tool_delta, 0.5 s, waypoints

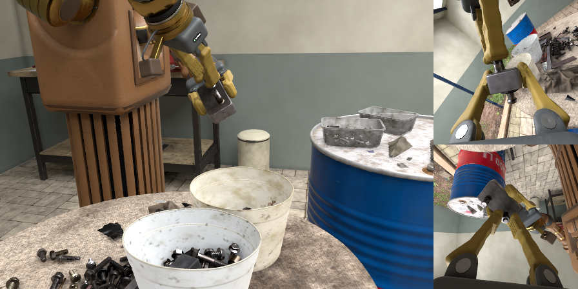R -23 95 655, 36 74 57, -70 -19 69, 13. L -9 137 665, 11 10 -99, -88 48 -5, 45. Camera 341, -1 32 95, 100 3 0

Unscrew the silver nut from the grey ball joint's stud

R502501500501500611510 L502499499500500501488
